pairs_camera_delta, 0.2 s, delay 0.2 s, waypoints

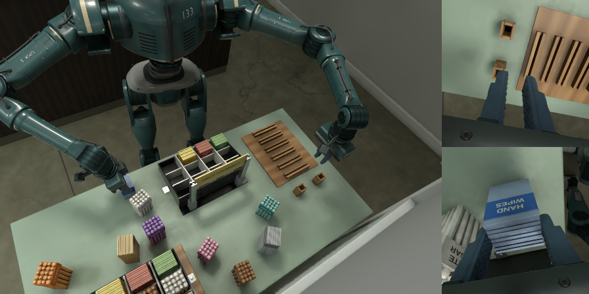R -329 123 934, 11 44 89, -49 -76 43, 52. L 332 35 901, -10 54 83, -51 -75 42, 18. Base. Camera 957, 10 -54 -83

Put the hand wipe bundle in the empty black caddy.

R: position x=+1 y=-4 z=-7 rotation rx=-0.1 ry=+0.0 rz=+0.0 grip=-5 | L: position x=-1 y=+0 z=+0 rotation rx=+0.1 ry=+0.4 rz=-0.5 | base forward=+0 left=+0 turn_left=+0.0
